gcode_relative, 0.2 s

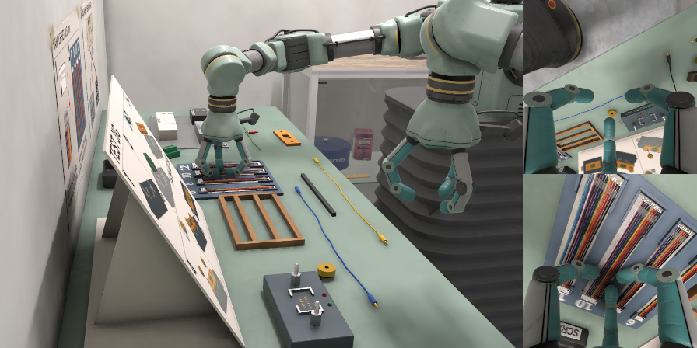R 594 -90 8, 0 -2 -100, 1 100 -2, 25, tips 0 -25 133, 15 11 131, -14 11 131. L 367 408 140, 0 0 -100, -6 100 0, 49, tips 0 32 133, 28 -16 133, -28 -17 134. Base. Camera 767 1077 446, -21 -92 -35, -98 21 3

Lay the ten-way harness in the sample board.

T1 G91 G1 X0.0 Y0.0 Z0.0 A0.0 B0.0 C0.0 S37.7
T1 M100 (thumb) 0.0 -7.6 2.1
T1 M100 (index) 9.0 6.0 3.0
T1 M100 (middle) -10.0 5.0 3.0
T2 G91 G1 X0.0 Y0.0 Z0.0 A0.0 B0.0 C0.0 S49.3
